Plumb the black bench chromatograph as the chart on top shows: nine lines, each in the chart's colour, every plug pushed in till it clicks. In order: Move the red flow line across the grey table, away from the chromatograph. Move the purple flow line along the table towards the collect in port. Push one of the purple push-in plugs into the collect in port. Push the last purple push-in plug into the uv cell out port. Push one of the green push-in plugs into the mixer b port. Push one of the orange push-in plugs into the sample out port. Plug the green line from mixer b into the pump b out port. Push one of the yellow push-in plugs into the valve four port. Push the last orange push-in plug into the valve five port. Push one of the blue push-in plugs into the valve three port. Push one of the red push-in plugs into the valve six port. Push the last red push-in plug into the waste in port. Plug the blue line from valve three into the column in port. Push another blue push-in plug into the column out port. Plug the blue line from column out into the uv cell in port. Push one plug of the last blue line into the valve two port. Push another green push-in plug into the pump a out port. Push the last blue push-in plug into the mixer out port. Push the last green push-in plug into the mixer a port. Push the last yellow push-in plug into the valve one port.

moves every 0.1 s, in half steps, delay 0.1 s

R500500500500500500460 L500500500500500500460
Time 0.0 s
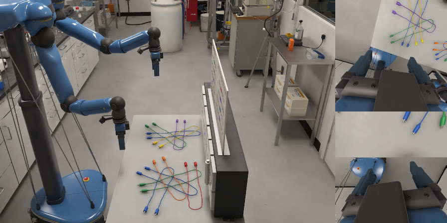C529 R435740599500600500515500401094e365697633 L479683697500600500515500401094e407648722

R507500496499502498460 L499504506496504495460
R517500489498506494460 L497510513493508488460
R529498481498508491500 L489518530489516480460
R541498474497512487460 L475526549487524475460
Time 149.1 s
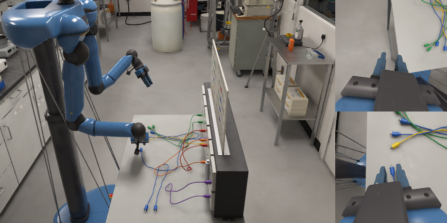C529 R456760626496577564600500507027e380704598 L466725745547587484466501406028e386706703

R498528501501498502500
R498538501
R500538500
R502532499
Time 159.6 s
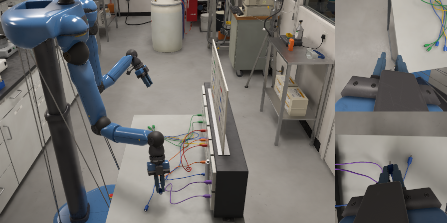C529 R488749522508593464403499475013e415703584 L466725745547587484466501406028e386706703

R573436570507414499500
R573440570505414496500
R571442571502414496500
R575444573496416493500
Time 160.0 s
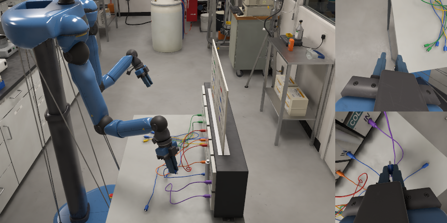C529 R504735537528594480438502421013e419702584 L466725745547587484466501406028e386706703

R581450570495418488500
R593470556495434491500
R599492538496454493500
R581508519499476496500
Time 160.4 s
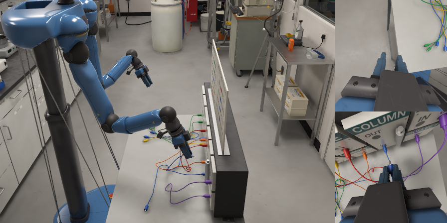C529 R523726551540591496489500401013e428699583 L466725745547587484466501406028e386706703

R552514504499492498500
R523508499
R504500499
hold
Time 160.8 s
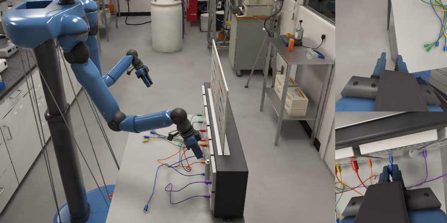C529 R533728552542591498496500400013e436696581 L466725744547587484466501406028e386706703

hold
hold
R506502501500500497500
R514502501502498496500
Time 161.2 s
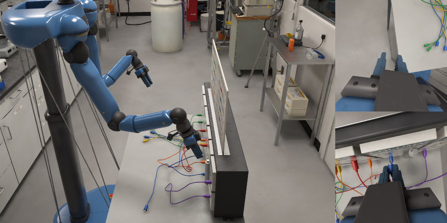C529 R533728552542591498495500400013e436696581 L466725745547587484466501406028e386706703

R517500502
R517498499
R518498500
R520498499500500503500
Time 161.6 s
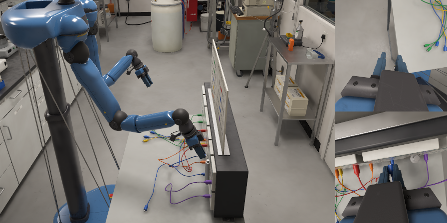C529 R536728552543590499496501400013e438694581 L466725745547587484466501406028e386706703

R524498498
R529498497500502503500
hold
hold
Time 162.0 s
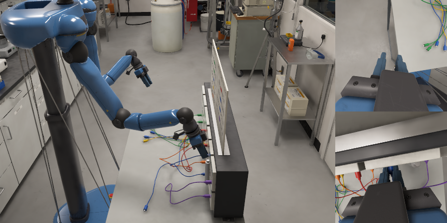C529 R539728553539592499496501400013e442691579 L465725745547587484466501406028e386706703

R516498497
hold
hold
R509500498499500496500
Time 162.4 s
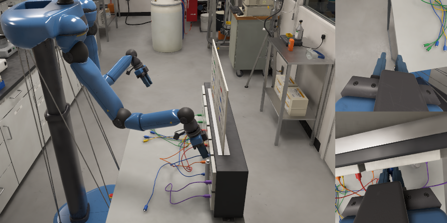C529 R539728553539592499496501400013e443691579 L465725745547587484466501406028e386706703

R503500497499500496515
hold
hold
R502500499
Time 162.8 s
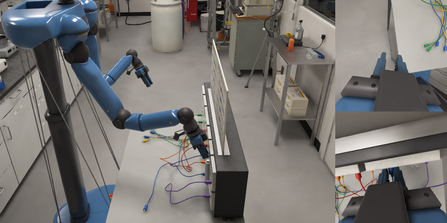C529 R539728553540592499496501400023e442692580 L466725745547587484467501406028e386706703

R500498497
R486490499
R465480498500502500500
R429472489501514502500
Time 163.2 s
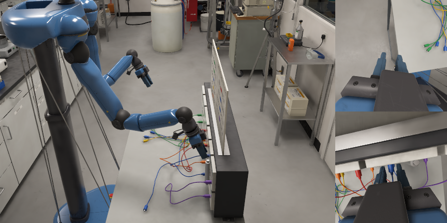C529 R537727552541591499496500400028e441693580 L466725744547587484466501406028e386706703

R398474477504532505500
R389502457506556508500
R394534440506576511478
R401556434506586511500
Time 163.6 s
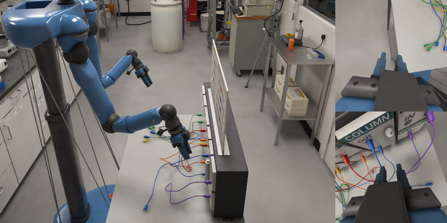C529 R516725545535593489464503407028e429699582 L466725745547587484466501406028e386706703

R407562431505588509500
R407564434501588507500
R405564438495588504500
R402566441491588502500
